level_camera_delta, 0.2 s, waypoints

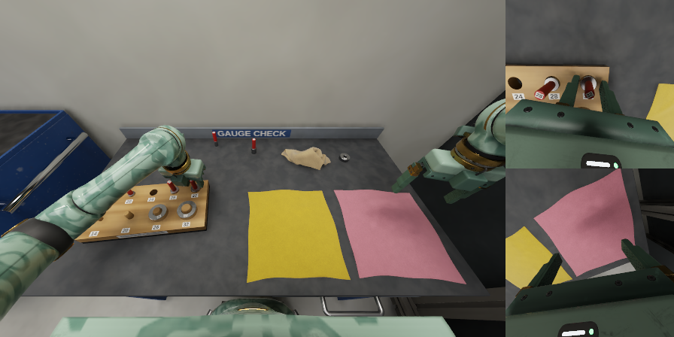R 431 365 227, 1 100 -1, 97 -1 -25, 110. L -196 462 325, 2 98 19, 99 0 -10, 38. Base. Head 0 50. Camera 1345, 0 77 64, 100 0 0

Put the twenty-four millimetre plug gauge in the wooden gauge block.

R500500500 L499477500500500500500 B500500500 E500500
